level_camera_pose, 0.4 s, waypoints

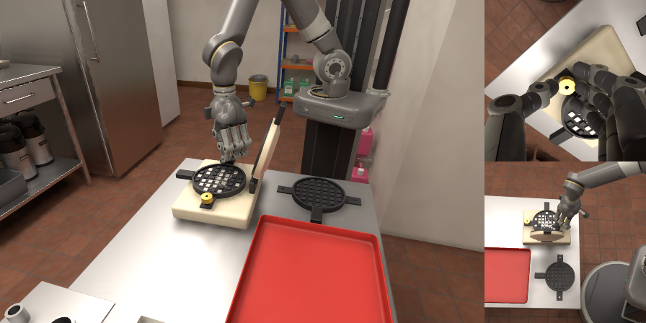R -43 409 742, 3 100 -4, 55 -5 -83, 23, tips 0 -22 175, 30 19 177, 0 24 178, -30 19 177. Base. Camera 497, 0 51 86, 100 0 0
R489602436503600496555495417023t500500500i500500500m500500500r500500500 B500500500

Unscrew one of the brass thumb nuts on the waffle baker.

R489603435505600499599495486008t500505499i500501500m500493498r500501500
